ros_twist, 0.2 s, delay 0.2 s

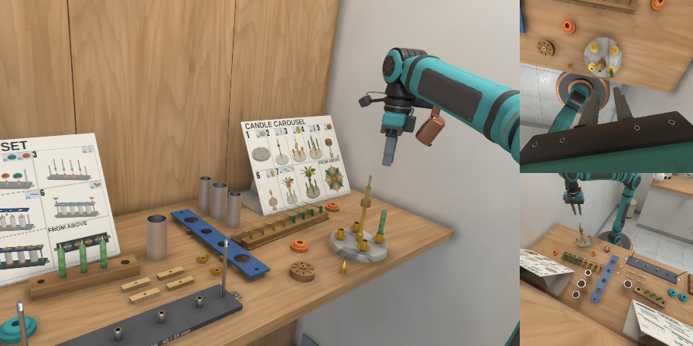R 402 -249 259, -1 0 -100, 25 -97 0, 26. Camera 56 700 517, 59 -74 -32, -77 -64 8

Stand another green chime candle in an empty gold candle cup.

twist: {linear: {x: 0.117, y: 0.198, z: -0.048}, angular: {x: -0.01, y: -0.03, z: 0.39}}
gripper: {position: 0.026}
